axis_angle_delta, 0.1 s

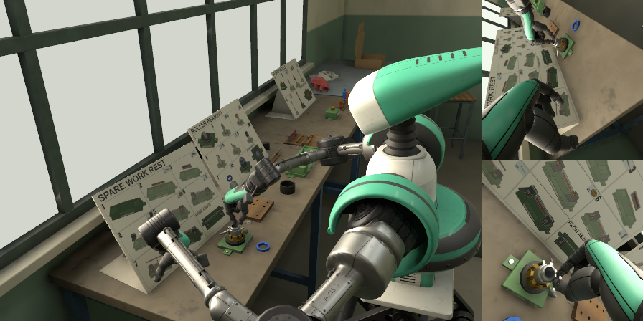R 483 -66 74, 2 -13 -99, 100 2 1, 0, tips 16 38 124, 16 56 126, 7 43 69, -10 41 61, -22 40 55. L 496 283 147, 42 6 -91, -2 100 6, 39, tips 15 -10 125, 15 -83 126, 6 -44 74, -10 -40 66, -22 -39 59. Base. Camera -14 896 782, 40 -81 -42, -90 -43 -3

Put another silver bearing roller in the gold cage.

right position: 0.0 0.0 -0.2; thumb: 0.1 0.5 -0.2; index: 0.1 -0.5 -0.2; middle: 0.0 0.0 0.1; ring: 0.0 0.0 0.0; little: 0.0 0.0 0.0
left gripper: 3.9; thumb: 0.0 0.0 0.0; index: 0.0 -0.1 0.0; middle: 0.0 0.0 0.0; ring: 0.0 0.0 -0.1; little: 0.1 0.0 -0.1
base: 0.0 0.0 0.0
